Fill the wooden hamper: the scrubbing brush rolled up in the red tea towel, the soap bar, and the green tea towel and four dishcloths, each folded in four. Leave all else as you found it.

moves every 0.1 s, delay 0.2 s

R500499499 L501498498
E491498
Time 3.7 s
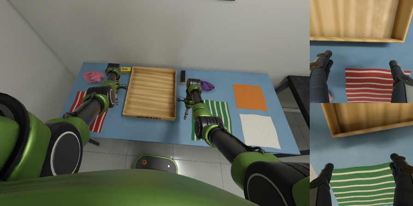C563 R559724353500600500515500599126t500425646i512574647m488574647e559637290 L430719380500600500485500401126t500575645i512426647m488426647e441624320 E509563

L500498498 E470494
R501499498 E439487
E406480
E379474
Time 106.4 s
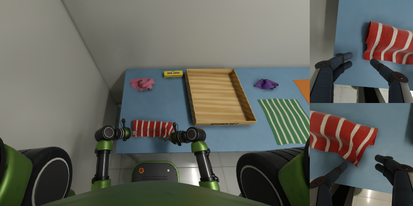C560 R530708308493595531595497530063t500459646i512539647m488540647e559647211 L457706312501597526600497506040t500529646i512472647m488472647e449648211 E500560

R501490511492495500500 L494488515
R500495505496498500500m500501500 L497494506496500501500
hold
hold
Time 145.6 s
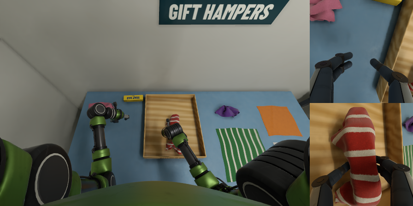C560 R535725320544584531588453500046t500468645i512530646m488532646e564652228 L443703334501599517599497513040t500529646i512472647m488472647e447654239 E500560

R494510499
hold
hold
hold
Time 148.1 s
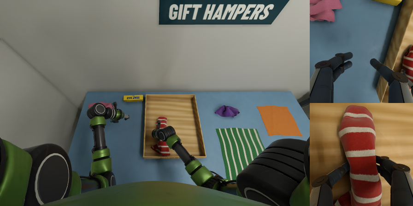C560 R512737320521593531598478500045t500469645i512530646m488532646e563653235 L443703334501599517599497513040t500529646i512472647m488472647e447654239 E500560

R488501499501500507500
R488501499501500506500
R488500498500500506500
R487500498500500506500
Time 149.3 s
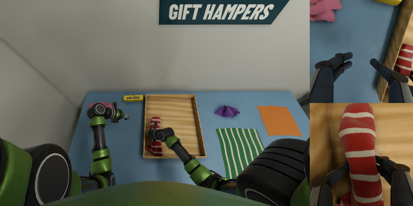C560 R501738320504595531600496500045t500469645i512530646m488532646e562653236 L443703334501599517599497513040t500529646i512472647m488472647e447654239 E500560

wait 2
Rt500502500i500498500m500498500
Rt500509499i500493499m500492499
Rt500515497i500488498m500487498
Rt500518495i500486497m500486497
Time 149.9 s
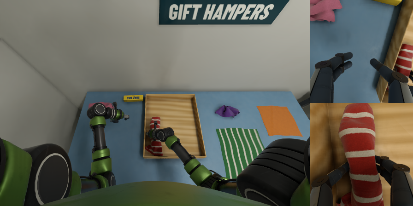C560 R501738320504595531600496500046t500468645i512530646m488532647e562653236 L443703334501599517599497513040t500529646i512472647m488472647e447654239 E500560

Rm500485497
hold
hold
hold
hold
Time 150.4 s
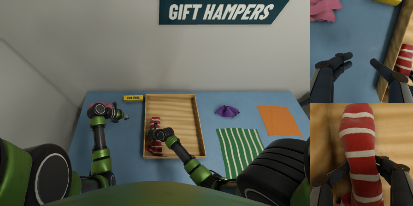C560 R501738320504595531600496500045t500469645i512530646m488532647e562653236 L443703334501599517599497513040t500529646i512472647m488472647e447654239 E500560

hold
hold
hold
hold
hold
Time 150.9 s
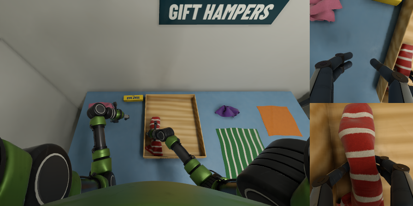C560 R501738320504595531600496500045t500469645i512530646m488532647e562653236 L443703334501599517599497513040t500529646i512472647m488472647e447654239 E500560

hold
hold
hold
hold
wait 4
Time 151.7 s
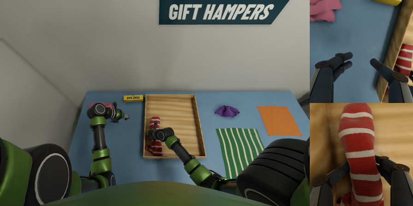C560 R501738320504595531600496500045t500469645i512530646m488532647e562653236 L443703334501599517599497513040t500529646i512472647m488472647e447654239 E500560

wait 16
R499500499500500501500
R498501500500500502500
R497501501
R497502502500500502500
R496502502
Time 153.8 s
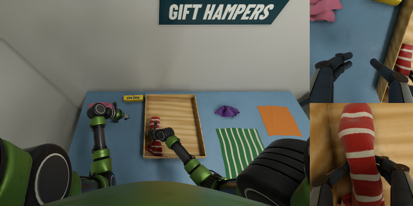C560 R500738320503595531600497500045t500469645i512530646m488532647e562653236 L443703334501599517599497513040t500529646i512472647m488472647e447654239 E500560

R497503502500500502500
R497502501
hold
hold
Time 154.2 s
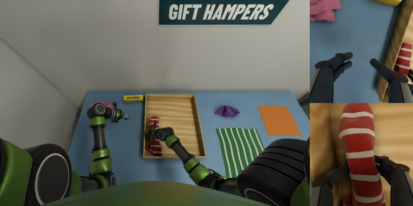C560 R499738321501595531600499500045t500469645i512530646m488532647e561654237 L443703334501599517599497513040t500529646i512472647m488472647e447654239 E500560

hold
hold
Rm500485497
Rt500511497i500492498m500491498
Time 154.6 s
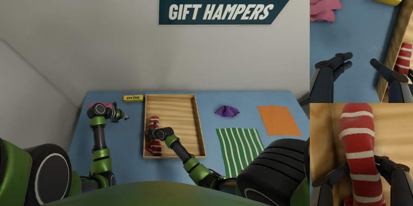C560 R499738321501595531600499500045t500469645i512530646m488532647e561654238 L443703334501599517599497513040t500529646i512472647m488472647e447654239 E500560

Rt500498500i500503500m500501500
Rt500490501i500510500m500508500
Rt500488501i500511500m500509500
Rt500489500m500508500
Rt500492500i500504500m500503500
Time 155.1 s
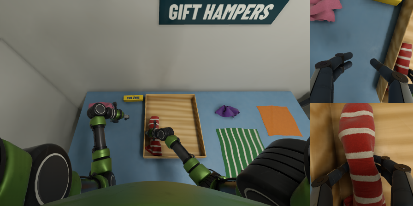C560 R499739321501595531600499500051t500466645i512534646m488535647e561654237 L443703334501599517599497513040t500529646i512472647m488472647e447654239 E500560

Rt500494500
Ri500500501
hold
Rt500499499i500499500
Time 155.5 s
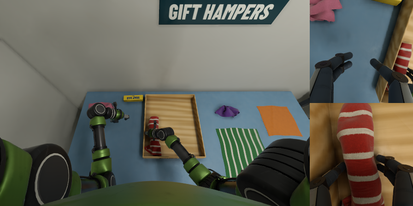C560 R499739321500595530600500500069t500456646i512541646m488542647e561654237 L443703334501599517599497513040t500529646i512472647m488472647e447654239 E500560

Rt500500499
hold
Rt500500499
R500498499t500501500
R500491498
R500483497
R500478496
R501477496t500501500
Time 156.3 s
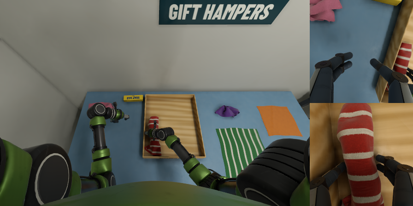C560 R499738321500595530600500500067t500457645i512541647m488542647e561654237 L443703334501599517599497513040t500529646i512472647m488472647e447654239 E500560

R501477497
R502477498
R502477499
R502478499t500501500i500499500
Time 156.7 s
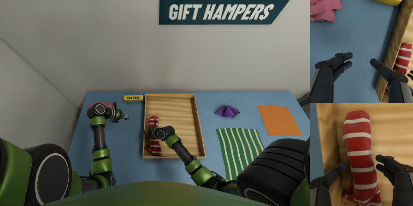C560 R499730320500595531600500500067t500457645i512541647m488542647e563653234 L443703334501599517599497513040t500529646i512472647m488472647e447654239 E500560

R503479499t500505500i500497500m500497500
R505479499499501500500t500502500i500498500
R509479500t500505500i500496500m500496500
R513479501498501500500t500501500i500499500
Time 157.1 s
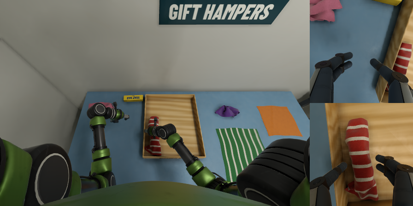C560 R500722320500595531600500500064t500459645i512540647m488541647e564653232 L443703334501599517599497513040t500529646i512472647m488472647e447654239 E500560

R517479502498501500500t500504500i500497500m500497500
R521479503498502500500t500500501i500499500m500499500
R524480503498502500500m500499500
R527480504498502500500t500501500
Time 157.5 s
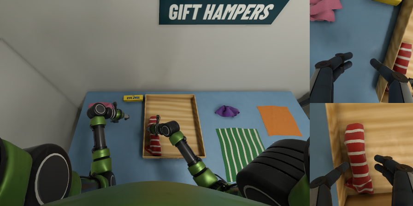C560 R504714321500596529600500498058t500462645i512537647m488537647e564652230 L443703334501599517599497513040t500529646i512472647m488472647e447654239 E500560

R531480505t500505499i500497500m500497500
R534480505499501500500t500502500
R538481505498502500500t500505499i500496499m500496499
R540481506498502500500t500501500i500498500m500498500
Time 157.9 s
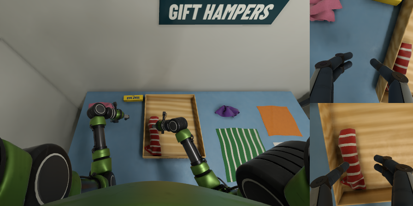C560 R513707322500596526600501496055t500464646i512536647m488536647e563652227 L443703334501599517599497513040t500529646i512472647m488472647e447654239 E500560

R543482507498502500500t500504500i500497500m500497500
R545482508t500500501i500501500m500500501
R547482509498502499500t500503500i500498500m500498500
R549482509498502499500t500501500i500500501m500499500
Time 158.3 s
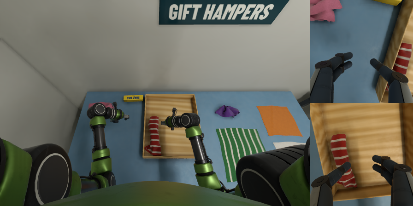C560 R528700325500597524600501494048t500468645i512533646m488533646e559652225 L443703334501599517599497513040t500529646i512472647m488472647e447654239 E500560

R551482510498502499500t500504499i500497500m500497499
R550484509498501499500t500499500i500498500m500499500
R535488506i500499500m500499500
R518494502
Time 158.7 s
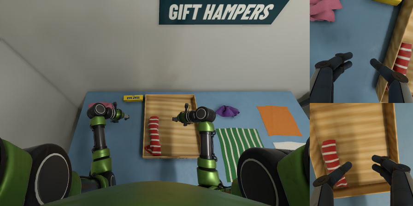C560 R545694328500598522600501492045t500470645i512532647m488531646e554653230 L443703334501599517599497513040t500529646i512472647m488472647e447654239 E500560

R505498500
hold
hold
hold
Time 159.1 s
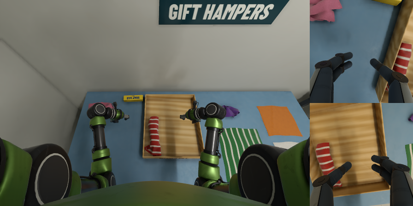C560 R554691330501598521600501492045t500469645i512531647m488531646e553653234 L443703334501599517599497513040t500529646i512472647m488472647e446654239 E500560

hold
R500502499 L500501499
R500507499e500507500 L500506499e500507500
R500515499e500516500 L500514499e500516500
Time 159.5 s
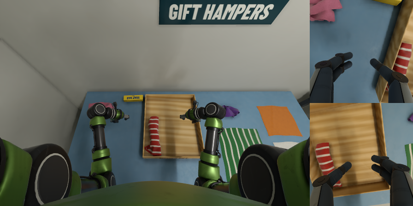C560 R554691330501598521600500492045t500469645i512531647m488531646e553653234 L443703334501599517599497513040t500529646i512472647m488472647e447654239 E500560

R500523499e500523501 L500523499e500523500
R500528499e500525500 L500529499e500525500
R500529499e500525499 L500529499e500525500
R500528499e500525499 L500528499e500525500
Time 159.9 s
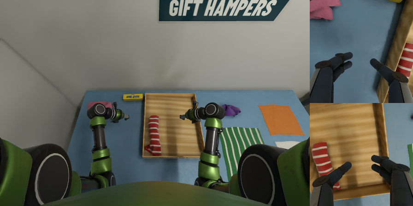C560 R554692330501598521600500492045t500469645i512531647m488531646e553652234 L443704334501599517599497513040t500529646i512472647m488472647e447653239 E500560

R500525499e500525500 L500525499e500525500
R500524499e500525500 L500524499e500525500
R500524499e500525500 L500524499e500525500
R500524499e500525500 L500524499e500525500
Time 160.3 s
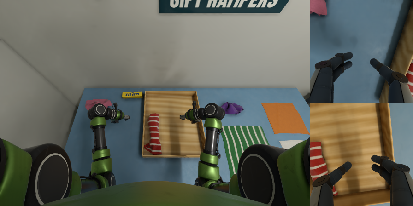C560 R554693330501598521600500492045t500469645i512531647m488531646e553652234 L443705334501599517599497513040t500529646i512472647m488472647e447653239 E500560

R500524499e500525500 L500524499e500525500
R500520499e500525501 L500520499e500525501
R500514499e500522502 L500514499e500522501
hold
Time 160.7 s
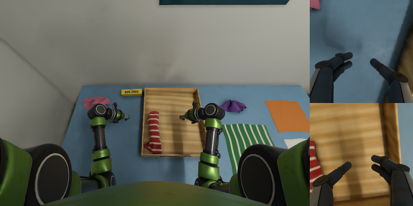C560 R554693330501598521600500492045t500469645i512531647m488531646e553652234 L443705334501599517599497513040t500529646i512472647m488472647e447653239 E500560

hold
hold
hold
hold
L501496507502505501500t500501500i500499500m500499500
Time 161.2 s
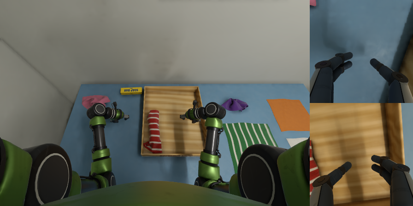C560 R554691330501598521600500492045t500469645i512531647m488531646e553653234 L443703334501599517599497513040t500529646i512472647m488472647e447654239 E500560

L502493514504510503500t500503500i500498500m500498500
L502491519505513504500
L502491519505514504500t500503500i500497500m500497500
L502490519505514504500
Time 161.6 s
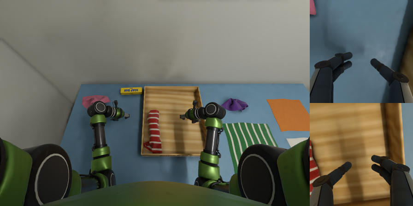C560 R554691330501598521600500492045t500469645i512531647m488531646e553653235 L443702337500598520600499505043t500531646i512471647m488471647e446654241 E500560

L502491518505514504500t500502500i500497500m500497500
L502491518505514504500
L502492518504514504500t500503500i500497500m500498500
L503492519504514504500
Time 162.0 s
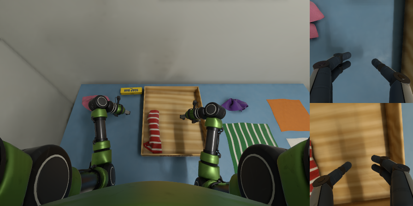C560 R554691330501598521600500492045t500469645i512531647m488531646e553653234 L444699345499597526599505488048t500533646i512468647m488468647e445654247 E500560

L503493519505514503500t500503500i500497500m500497500
L503494518505514503500
L503495517505514504500t500502500i500497500m500497500
L503495518505514504500
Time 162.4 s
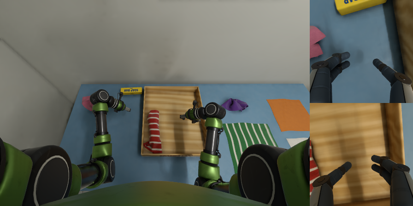C560 R554691330501598521600500492045t500469645i512531647m488531646e553653234 L445696352500595532595510471053t500536646i512465647m488466647e443654254 E500560

L503496518505514504500t500503500i500498500m500497500
L502497518505514504500m500498500
L503498517505514504500i500498500m500498500
L503498518504514505500
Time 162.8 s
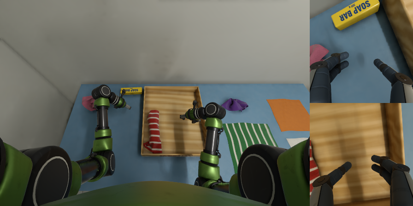C560 R554691330501598521600500492045t500469645i512531647m488531646e553653234 L446695359501593538588517455058t500538646i512463647m488463647e443653261 E500560

L504499518503514507500t500502500i500498500m500498500
L504499519502514509500
L505500518501514509500i500498500m500498500
L506499519501514509500
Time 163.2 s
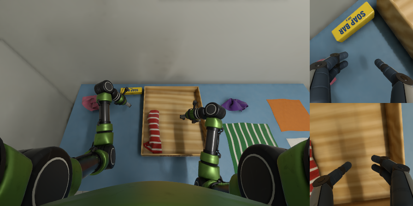C560 R554691330501598521600500492045t500469645i512531647m488531646e553653234 L447694366502591542577526441062t500540646i512461647m488461647e442651267 E500560

L506499519502514509500t500502500i500498500m500498500
L506500519502514509500
L505500518502515509500t500502500i500498500m500498500
L505500518501515509500
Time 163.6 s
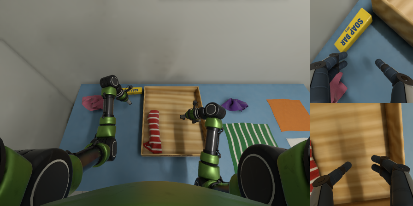C560 R554691330501598521600500492045t500469645i512531647m488531646e553653234 L449694373499590543561535429065t500542646i512460647m488459647e443649275 E500560

L505500518501514509500t500502500i500498500m500498500
L505500517502514509500
L505500517502514509500t500502500i500498500m500498500
L505500515502514509500
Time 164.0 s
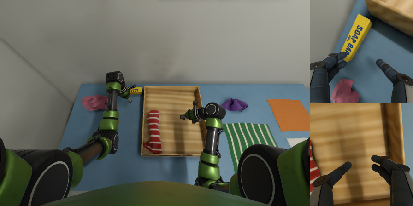C560 R554691330501598521600500492045t500469645i512531647m488531646e553653234 L451695380497589545543542420068t500543646i512458647m488458647e445646282 E500560

L505500514502514509500t500502500i500498500m500498500
L504501512502514509500
L502501511501514509500
L502502509499510506500
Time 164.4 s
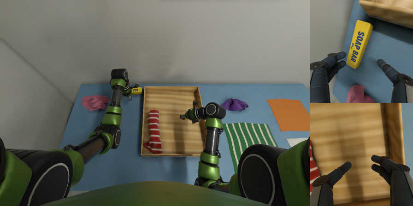C560 R554691330501598521600500492045t500469645i512531647m488531646e553653234 L452695386495588548523548415072t500545646i512456647m488456647e447644288 E500560

L501503509497506503500
L501505508496503500500
L501507508496502499500
L501509507495502499500
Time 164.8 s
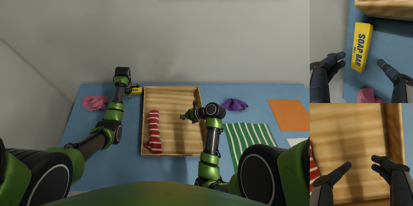C560 R554691330501598521600500492045t500469645i512531647m488531646e553653234 L453696390495588547509547412073t500546646i512456647m488456647e448641292 E500560

L500510507495502500500
L500512507495502500500
L500513505495502500500
L501513504496502499500
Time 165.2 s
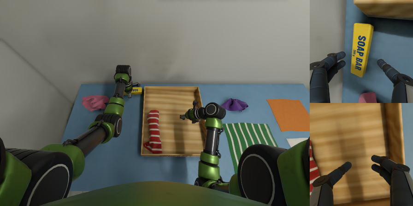C560 R554691330501598521600500492045t500469645i512531647m488531646e553653234 L454700393497591542507542409073t500546646i512456647m488456647e449637299 E500560

L500513503496502499500
L500509501
hold
hold
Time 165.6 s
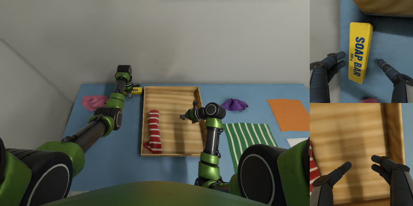C560 R554691330501598521600500492045t500469645i512531647m488531646e553653234 L454705395498593536505536407073t500546646i512456647m488456647e449632305 E500560

hold
L500500503499500500500t500498500i500501500m500502500
L500501507t500493499i500505499m500505499
L500502508499500500500t500497500i500502500m500502500
L500503506499500500500t500490498i500509499m500508499
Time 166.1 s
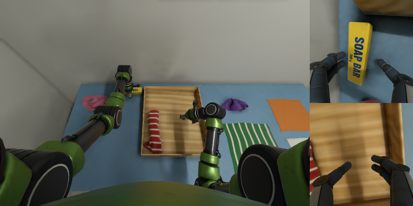C560 R554691330501598521600500492045t500469645i512531647m488531646e553653234 L454706395498593536505536407073t500546646i512456647m488456647e449630307 E500560

L500503503498500500500t500501500i500499500m500499500
L500502502t500502500i500499500m500499500
L500503500
L500504500499500500500t500501500i500499500m500500501
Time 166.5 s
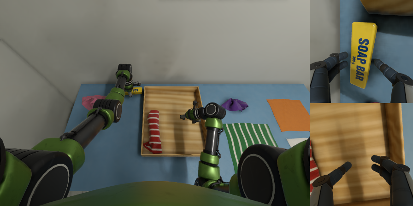C560 R554691330501598521600500492045t500469645i512531647m488531646e553653234 L454707398498594534505534406059t500538645i512462646m488461646e449625312 E500560

L500505499i500501500m500501500
L500504500498500500500t500499500m500501500
L500505499t500496500i500503500m500503500
L500504499t500499500i500501500m500501500
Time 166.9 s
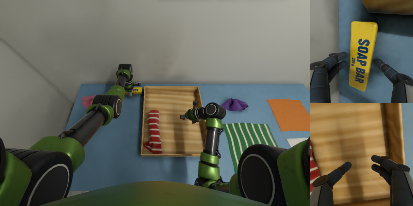C560 R554691330501598521600500492045t500469645i512531647m488531646e553653234 L454709398498595533505533406065t500542645i512459647m488459647e449622315 E500560

L500503498
hold
hold
Lt500502500
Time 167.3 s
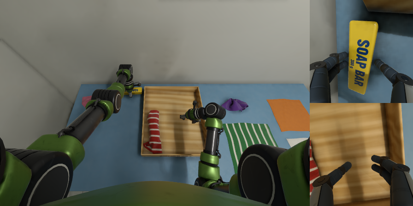C560 R554691330501598521600500492045t500469645i512531647m488531646e553653234 L454711399498595531505531405061t500539645i512461647m488461647e449617319 E500560

hold
Lt500496500i500504500m500504500
Lt500495500i500505500m500505500
L500500498i500505500m500505500
Lt500495500i500505500m500501500
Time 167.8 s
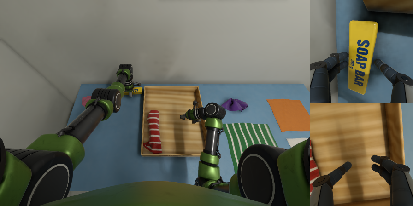C560 R554691330501598521600500492045t500469645i512531647m488531646e553653234 L454711399498595531505531405058t500538645i512462647m488463647e449617319 E500560

Lt500495500i500499500
Li500499500m500499500
Li500504500m500503500
Lt500489497i500512498m500511498
Lt500480494i500518496m500519496
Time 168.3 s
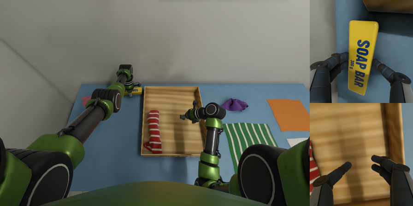C560 R554691330501598521600500492045t500469645i512531647m488531646e553653234 L454712398498595531505531405051t500532645i512464647m488464647e449617319 E500560

Lt500477493i500519496m500520496
Lt500477493i500520496m500520496
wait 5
L499498498
hold
hold
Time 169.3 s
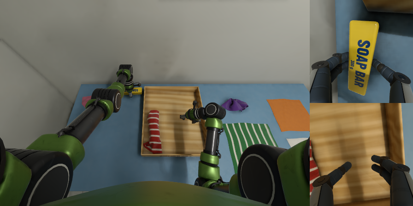C560 R554691330501598521600500492045t500469645i512531647m488531646e553653234 L454711398498595531505531405046t500531645i512467646m488467646e449617319 E500560

L500498498
hold
L500497498
L500490497502500500500
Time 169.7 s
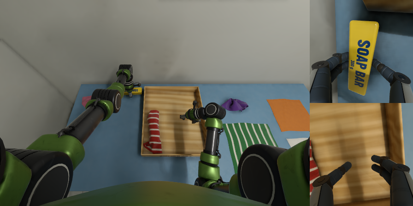C560 R554691330501598521600500492045t500469645i512531647m488531646e553653234 L454711398498595531505531405046t500531645i512467646m488467646e449617319 E500560

L500481495504500500500
L500475493506499500500
L500472492506499500500
L500474493506499501500
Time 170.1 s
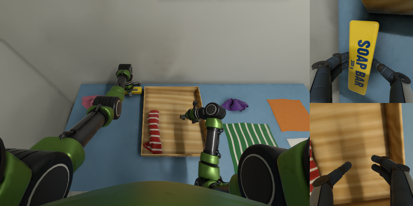C560 R554691329501598521600500492045t500469645i512531647m488531646e553653233 L454708397498594534505534406046t500531645i512467646m488467646e449623313 E500560

L500476494506499501500
L501479494506499501500
L501480494506499500500
L501482494506499500500
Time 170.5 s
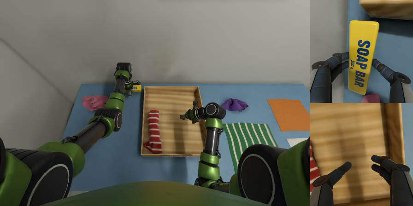C560 R554691330501598521600500492045t500469645i512531647m488531646e553653234 L454699396497591541506541409046t500531645i512467646m488467646e449633304 E500560

L500485494506499500500
L501489494506499501500
L501491494506499501500
L503493495504500500500
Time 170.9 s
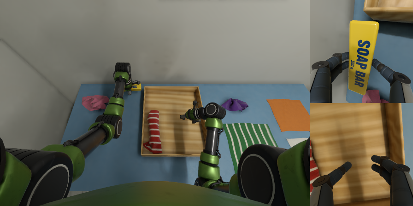C560 R554691330501598521600500492045t500469645i512531647m488531646e553653234 L454693394496588547507547412046t500531645i512467646m488467646e449638297 E500560

L504495494502501500500
L507496495501501500500
L510497494501501500500
L514497494501501500500
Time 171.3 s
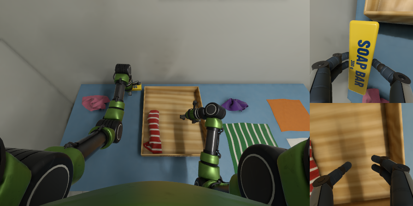C560 R554691330501598521600500492045t500469645i512531647m488531646e553653234 L455691393496586551507551414046t500531645i512467646m488467646e449640293 E500560

L518497494
L521497494501501500500
L524497493
L526497493501501500500
